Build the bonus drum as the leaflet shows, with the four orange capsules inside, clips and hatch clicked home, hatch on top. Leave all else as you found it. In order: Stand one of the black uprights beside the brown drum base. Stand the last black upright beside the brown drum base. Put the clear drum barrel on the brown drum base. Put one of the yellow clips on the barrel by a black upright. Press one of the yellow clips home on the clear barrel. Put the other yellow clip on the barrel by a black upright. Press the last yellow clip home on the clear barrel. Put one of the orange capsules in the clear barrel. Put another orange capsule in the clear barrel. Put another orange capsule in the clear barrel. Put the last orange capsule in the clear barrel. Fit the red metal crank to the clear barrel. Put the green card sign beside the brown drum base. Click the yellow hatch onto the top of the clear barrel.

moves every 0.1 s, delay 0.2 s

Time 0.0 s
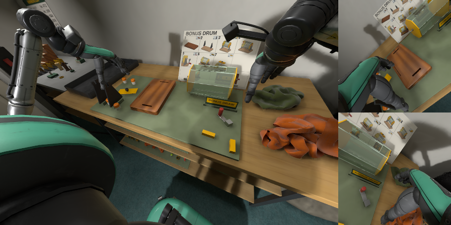C545 R561557326501600500556500583096t515488623i521606624m504606625r487607622l472604602e598535242 L443549353500600501444501417096t515512623i521394624m504394625r487393622l472396602e389558286 E534536

hold
R500497499e500495499 L500497499
R500491499e500484496 L500492499e503498502
R499483499e499472494 L499485499e504493503
R499477499501500500500e498465492 L499478499501500500500e504486503
R499473499e497463492 L499474498e503480503
R500471499e495463493 L499472499e502477503
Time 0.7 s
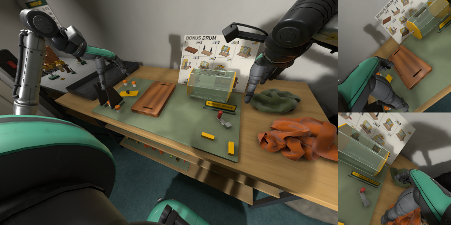C544 R562557328501600500557500582096t515488623i521606624m504606625r487607622l472604602e598533242 L444549354500600501443501418096t515512623i521394624m504394625r487393622l472396602e391561289 E534536

R500475500e495467494 L500476500e501478501
R500479500e495470494 L500479500e500479500
R500482500e496474495 L500481500e500481499
R500481500e496475495 L500480500e501481500
R500480500e495475495 L500479500e501480500
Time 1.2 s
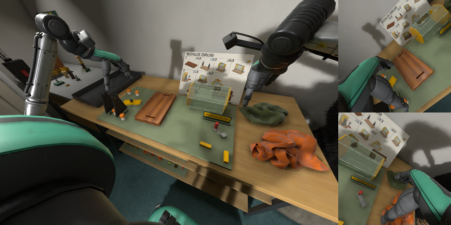C542 R565557332501600500557499582096t515488623i521606624m504606625r487607622l472604602e599528243 L447549359500600502443501418096t515512623i521394624m504394625r487393622l472396602e396563295 E534536

R500479500e495473495 L500479500e500479499
R500480500e496474496 L500481500e500479499
R501481500e496476496 L500481500e501481499
R501481500e496475496 L500481500e502481499
R500480500e496473496 L501479500e502479500
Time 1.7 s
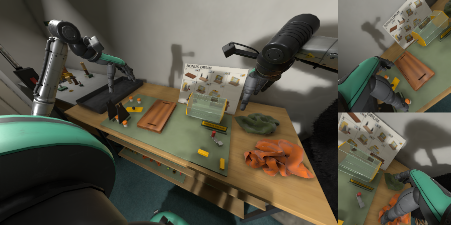C540 R568559336501600500557499582096t515488623i521606624m504606625r487607622l472604602e600526244 L450551363500600502443501418096t515512623i521394624m504394625r487393622l472396602e398564299 E534536

R500480500e496473497 L501480500499500500500e502480501
R500482500e496475497 L500483500e503483500
R501489500e497479498 L500489501e504488498
R500496501e498488499 Le504496499
R501500500499500500500
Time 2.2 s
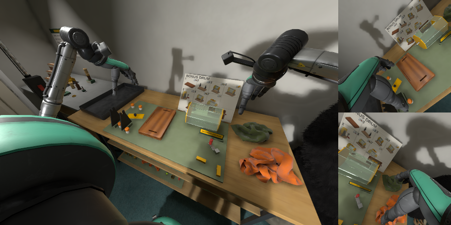C538 R571562339501600500557499582096t515488623i521606624m504606625r487607622l472604602e600526246 L453554366500600501443501418096t515512623i521394624m504394625r487393622l472396602e402567303 E534536

R500501500
hold
hold
hold
Lr500501500
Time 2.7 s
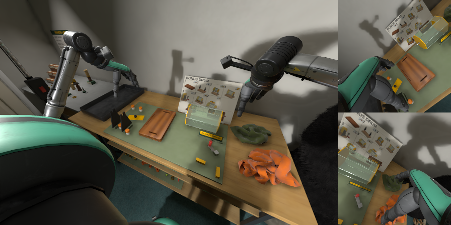C538 R571563340501600499557500582096t515488623i521606624m504606625r487607622l472604602e600525246 L453555367500600501443501418096t515512623i521394624m504394625r487393622l472396602e403568302 E534536

Li501500500m501500500r500518501l500505503
Li502500500r501548490l503533506
Li502500500m502500500r502563461l507560489
Lr502544449l507557460
Lr501518458l502530455
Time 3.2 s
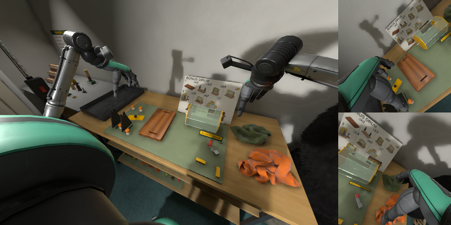C538 R571563340501600499557500582096t515488623i521606624m504606625r487607622l472604602e600525246 L453555367500600501443501418096t515512623i522395624m505394625r488429618l474417609e403568302 E534536

Lr501502484l501505469
Ll501499489
Lt500498501i501505501m500502500r500500496l501500496
L498503502500503500500t500493501i501511501m500508500
L495507504501506501500t500489501i500514501m500512500
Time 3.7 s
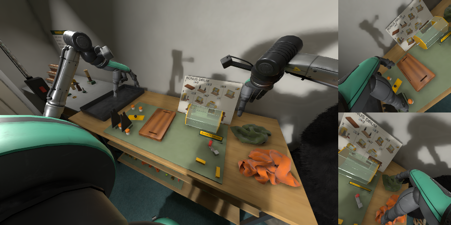C538 R571563340501600499557500582096t515488623i521606624m504606625r487607622l472604602e600525246 L453555367500600501443501418096t515512623i523394624m506394625r490460570l479461561e403568303 E534536

L491513506502511501500t500487501i500512500m500512500
L489517508503515502500t500488500i500511500m500512500
L487520509503517502500t500488500i500511500m500512500
L486521510504518502500t500488500i500512500m500512500
L486521510504518502500t500488500i500512500m500512500
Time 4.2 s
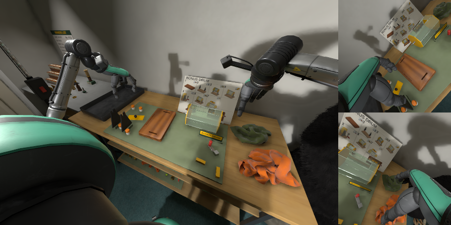C538 R571563340501600499557500582096t515488623i521606624m504606625r487607622l472604602e600525246 L450561370498600504429502430069t515496624i524414626m506411625r490460566l479461560e404571301 E534536

L486521510504518502500t500489500i500507500m500512500
L486521509504519503500t500490500i500506500m500505500
L486522509503519503500t500498500m500505500
L486521510503518502500t500497500m500503500
L486521511504518501500t500497499i500503499
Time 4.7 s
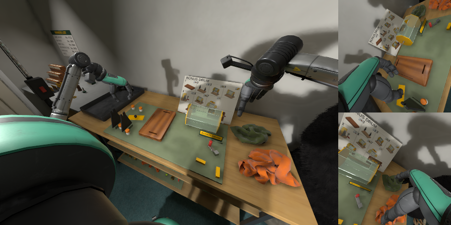C538 R571563340501600499557500582096t515488623i521606624m504606625r487607622l472604602e600525246 L443571375497599511411502454039t515480625i524427626m506426625r490460566l479461560e404574299 E534536

L486521510505518501500t501486497i499507498m500506498r500499498l500499498
L486521510504518501500t500499500i500501500m500501500r500499500l500499500
L485521510504518501500i500497501
L485521510505519501500r500500501l500500501
L486521510505519500500i500498500
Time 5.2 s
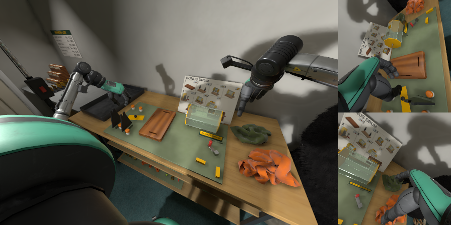C538 R571563340501600499557500582096t515488623i521606624m504606625r487607622l472604602e600525246 L435584382500598518401502489026t516473623i523433625m506431625r490460565l479460559e404573300 E534536

L486521510504518500500
L486521510504518500500
L486521510505518500500
L486520510505518500500
L486519509504517500500
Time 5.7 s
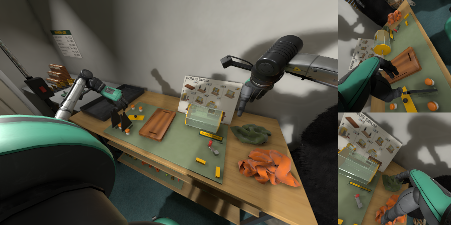C538 R571563340501600499557500582096t515488623i521606624m504606625r487607622l472604602e600525246 L428595388507597525403501523032t515477624i524430625m506430625r490460566l478461560e405568305 E534536

L489515507503513500500
L493510505502509500500
L496505503
hold
hold
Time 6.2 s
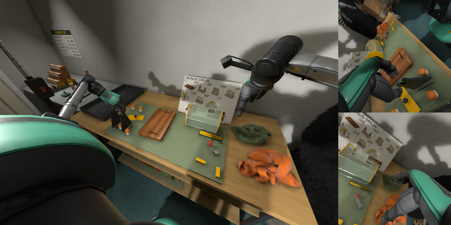C538 R571563340501600499557500582096t515488623i521606624m504606625r487607622l472604602e600525246 L423603392514595527411500545032t515477624i524430625m506430625r490460566l478461560e409562312 E534536

hold
L502507500500501501500
L504515501
L504523502500500501500
L502526502
L501524500500500501500
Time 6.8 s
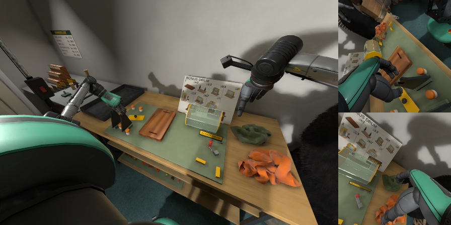C538 R571563340501600499557500582096t515488623i521606624m504606625r487607622l472604602e600525246 L424606393514595527411499546032t515477624i524430625m506430625r490460566l478461560e411563313 E534536

L500518499
L500509500
hold
hold
hold
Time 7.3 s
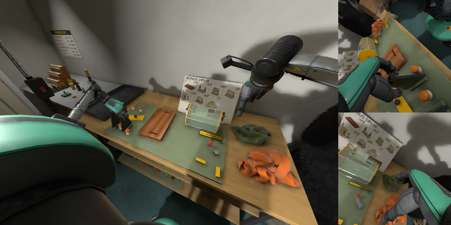C538 R571563340501600499557500582096t515488623i521606624m504606625r487607622l472604602e600525246 L424616393513595527411498546032t515477624i524430625m506430625r490460566l478461560e413565314 E534536

L501500500
L502500501
hold
hold
hold
Lt500495500i500504500m500505500
